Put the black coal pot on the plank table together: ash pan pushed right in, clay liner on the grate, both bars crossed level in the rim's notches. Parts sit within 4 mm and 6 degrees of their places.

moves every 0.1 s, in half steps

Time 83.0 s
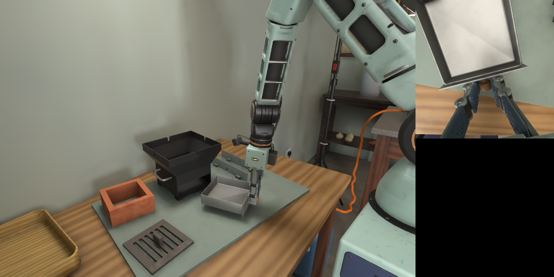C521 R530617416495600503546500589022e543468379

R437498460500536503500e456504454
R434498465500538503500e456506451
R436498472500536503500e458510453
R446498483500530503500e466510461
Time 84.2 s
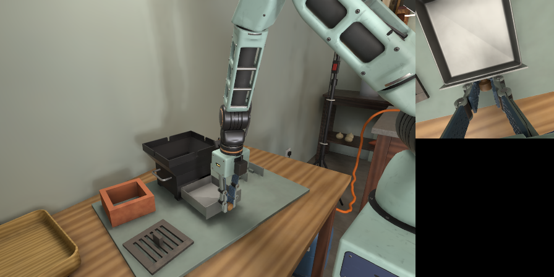C521 R511618408496600505578500563022e528471363

R497502508498502499500
R489502519497502498500
R481500526
R475498531
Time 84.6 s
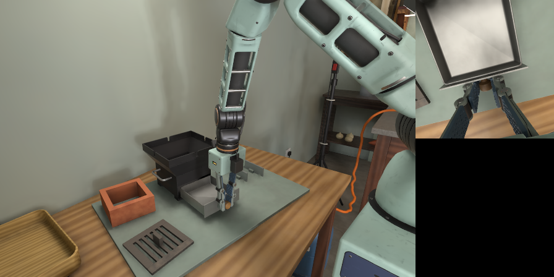C521 R508619412498600502579500562022e525475364

R472498536
R464500548
R455500556
R457500553
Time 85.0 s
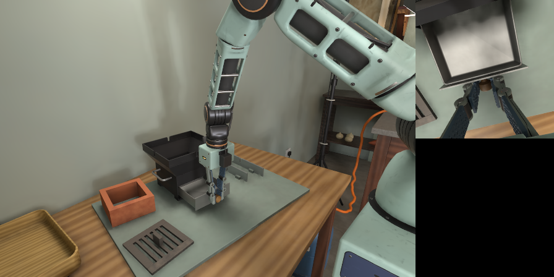C521 R500619422498600502579500561022e521481368

R463500545504500501500
R476498530
R486500517500500500510
R495500507500500500508
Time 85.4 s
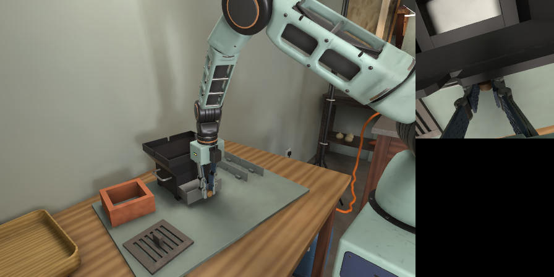C521 R495619429499600503579499561025e518486370

R499500502
hold
R500500500
R498500503502500504500
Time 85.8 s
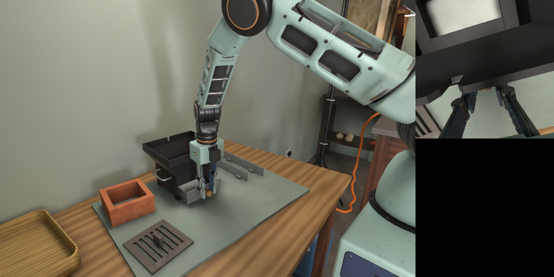C521 R495619429499600503579499561030e518486370

R493500510505500506500
R484502518510500510500
R479502527515498513500
R476502530518498516500
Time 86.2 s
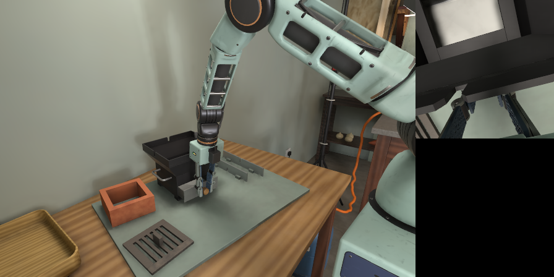C521 R492619433491599511579500562030e520484371

R475502531518500516500
R481502523515500510500
R487500518510500507500
R492500511
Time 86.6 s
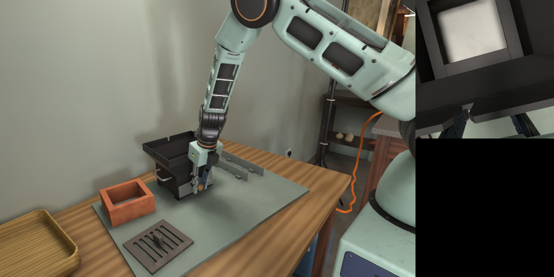C521 R487620438483596521578500562030e523483374

R496500509
R498500503
hold
hold
R503496495
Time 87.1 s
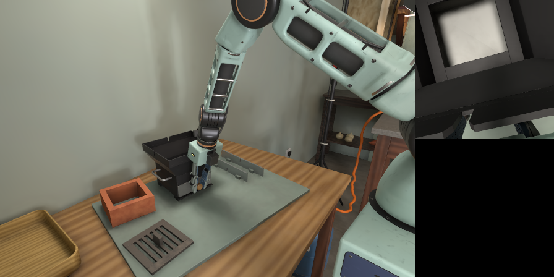C521 R487620439483596521578500562030e523483375

R509490487
R521482471
R529478459
R516482460497498498500
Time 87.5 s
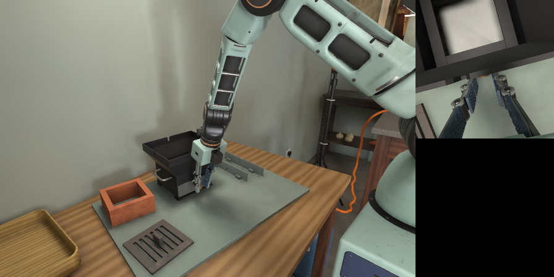C521 R491616434482596522579500562030e526477372

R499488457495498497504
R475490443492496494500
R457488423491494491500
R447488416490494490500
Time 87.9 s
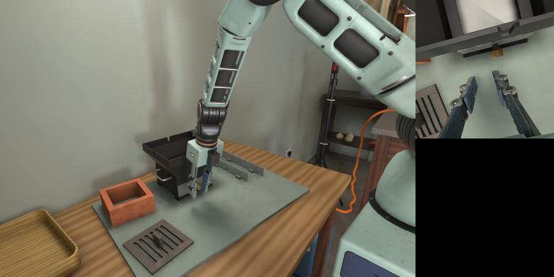C521 R487613421486598516576500565034e523475362

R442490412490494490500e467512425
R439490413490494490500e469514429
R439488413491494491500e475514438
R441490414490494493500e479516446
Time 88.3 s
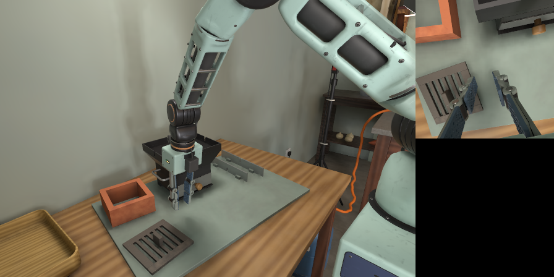C521 R474611402492599509573500568034e517478347

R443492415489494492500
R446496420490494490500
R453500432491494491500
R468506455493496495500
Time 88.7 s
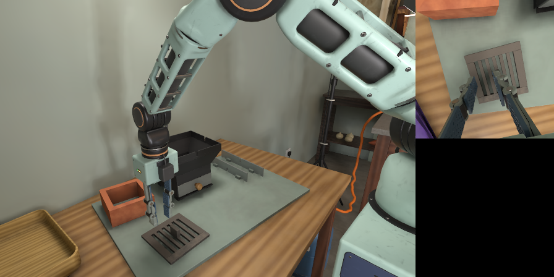C521 R462610384499600502570500571034e513483338

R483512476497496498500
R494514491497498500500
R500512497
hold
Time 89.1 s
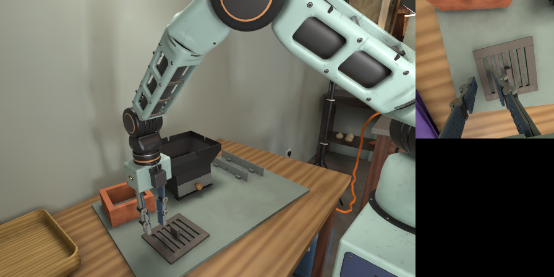C521 R460612381500600500569501572034e511485338

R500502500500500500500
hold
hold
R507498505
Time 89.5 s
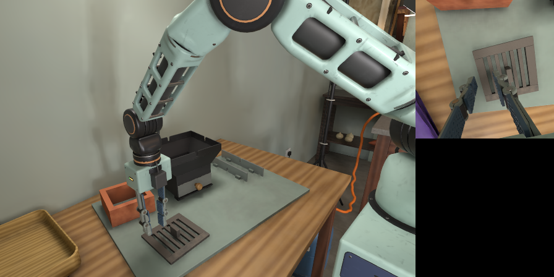C521 R460613381500600500569500572034e511485338

R517494510
R538488522
R556484532500502500500
R550494530501502498500
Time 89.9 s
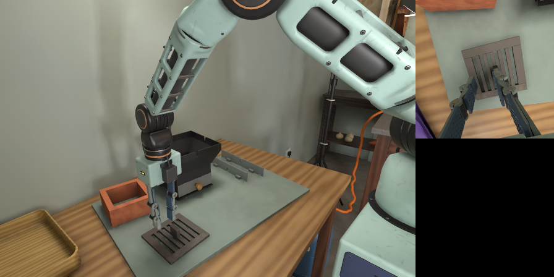C521 R468610386499600500570501572034e514480341

R532510520501502498500
R514516508
R506512502
R502506501
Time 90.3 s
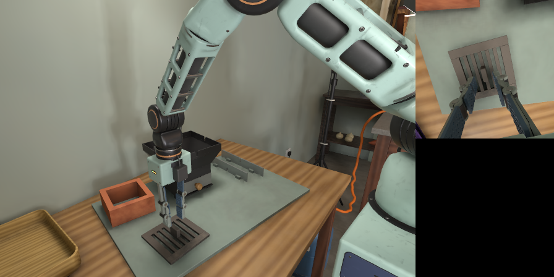C521 R472612388500600500570500571034e515480343

hold
hold
hold
R498510499
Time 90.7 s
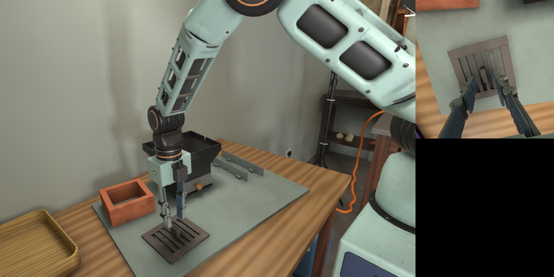C521 R472613388500600500570500571034e515480343

R498522499e488516499
R500538500500502500500e483524503
R500548500e480530511
R500538500e486522510
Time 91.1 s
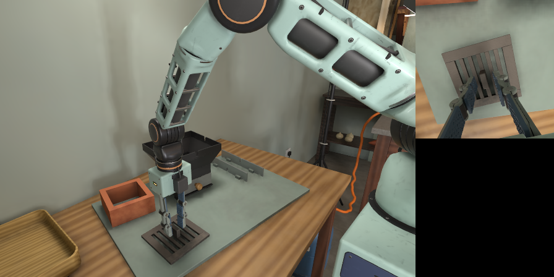C521 R472622388500600500571500570034e511485344

R498522499e494512505
Re498504503
hold
R500500500500500500466
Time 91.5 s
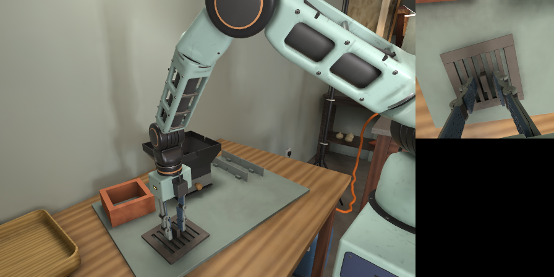C521 R472623388500600500571500570034e510487344

hold
hold
hold
hold
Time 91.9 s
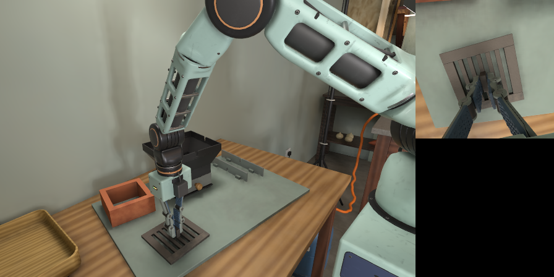C521 R472623388500600500571500570012e510487345

hold
hold
hold
R500490500
R500474500
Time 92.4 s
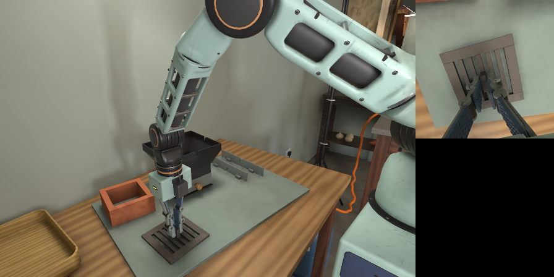C521 R472623388500600500571500570011e510487344

R499440502
R500410503499502502500
R502388504
R505384506500504500500e543446477
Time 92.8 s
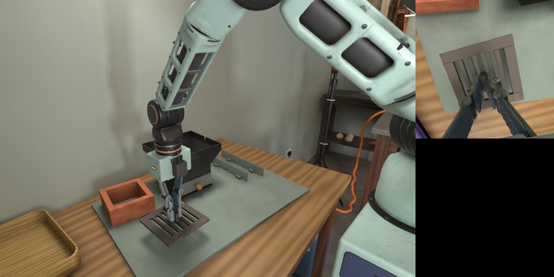C521 R472607389500600500571500570011e517477342

R508384513e541452480
R509388521500502500500
R516392533500504500500
R524402546500504500500
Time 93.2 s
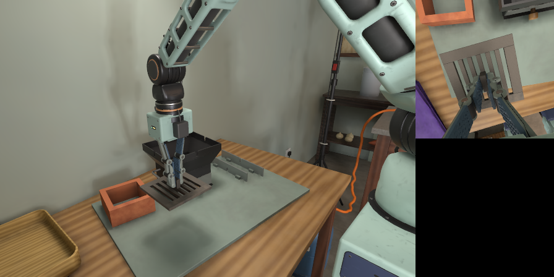C521 R474583393500600500573500568011e527467339

R530422568500504500500
R536446584500504500500
R528466599
R515476606502502501500e482526553
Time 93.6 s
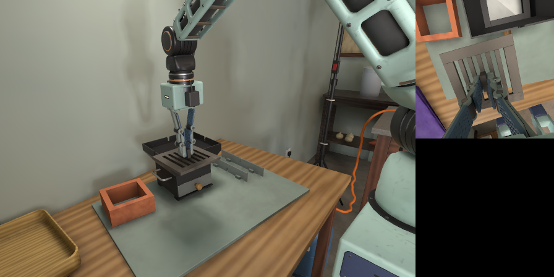C521 R481571411500600499575500566011e530465348

R498484606502504501500
R485484607
R478484607503502500500
R473488606502504501500
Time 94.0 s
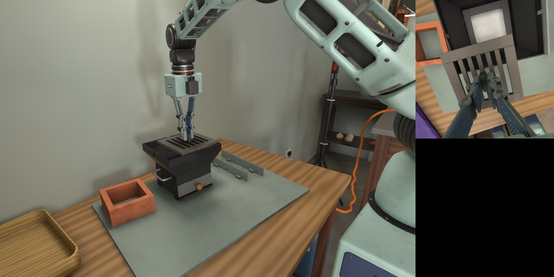C521 R479568434501600499576500565011e524475363

R470498604
R471514600503502502500
R477546574503504502500
R483572544
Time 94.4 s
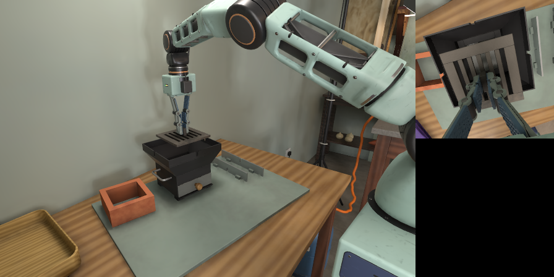C521 R474571454501600499578500563011e521493382

R491578520
R495566507
R497538498
R498514496e490508493
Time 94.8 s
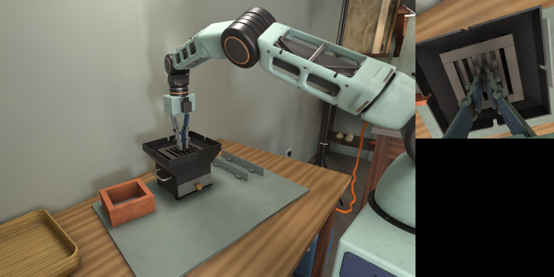C521 R472589458500600499579501562011e519500385

R500500497
hold
hold
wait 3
R501492498
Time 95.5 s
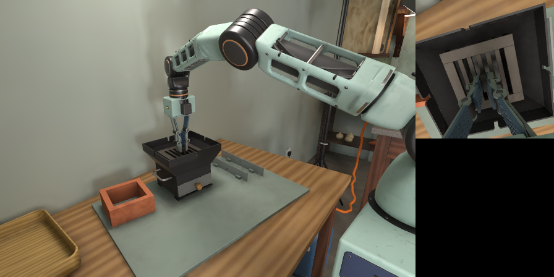C521 R472590458500600500578501562011e518501385

hold
R501492498
hold
hold
R501500498
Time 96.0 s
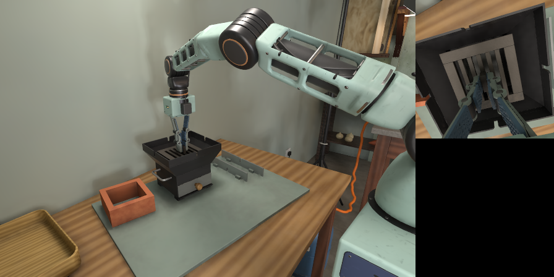C521 R472590457500600500578500562011e518501384

R498510499
R498524499
R498534499
R500532500
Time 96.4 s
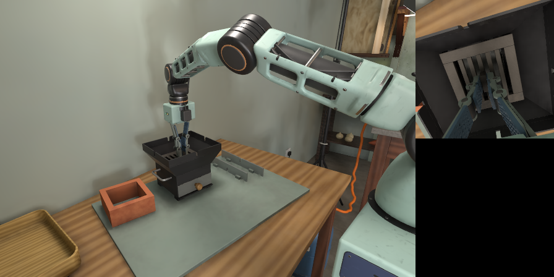C521 R472597457500600499578501562011e517503385

R501528498
R501524498
R501526498
R500522500
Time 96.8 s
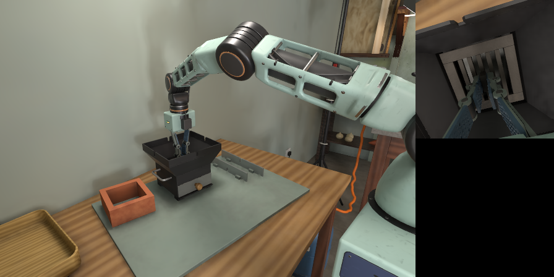C521 R472604457500600500579500562011e516507386

R500518500
R500508500
R501502498
hold
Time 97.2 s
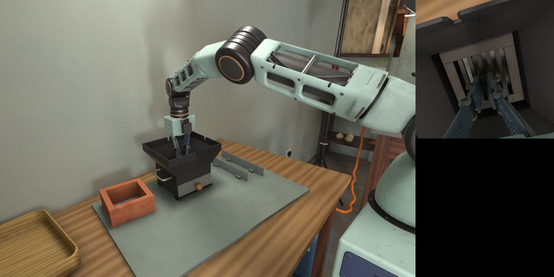C521 R472607457500600500579500562011e516509386

hold
R500500500500500500512
hold
hold
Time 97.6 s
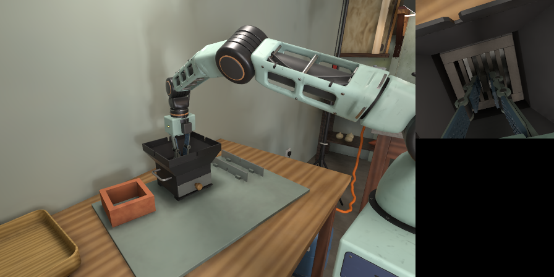C521 R472607457499600500579500562024e516509386

hold
R501500498
R501490498
R500476500
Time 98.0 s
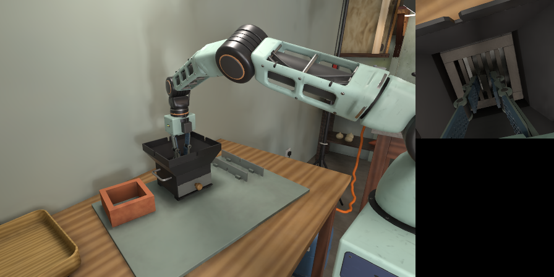C521 R472605457500600500579500562024e516508386

R498448499
R495422497
R481412482502502501500
R463414466502504501506
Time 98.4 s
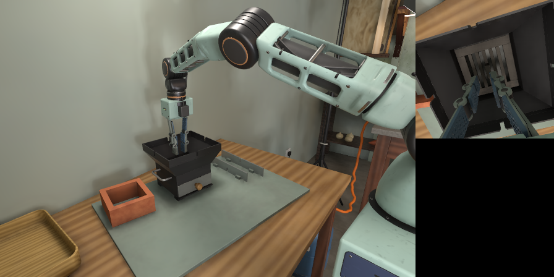C521 R469589455499600501579501561024e517501384

R446422452
R439430447502502501500
R436436442e484492467
R434436441502502501500e484500471
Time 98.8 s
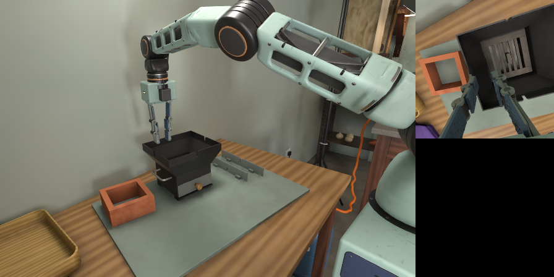C521 R455573443498600502580500560030e515496376

R436450445502504501500e485506480
R445470453e488512486
R453512459500502503500e484516481
R462556468502504504500
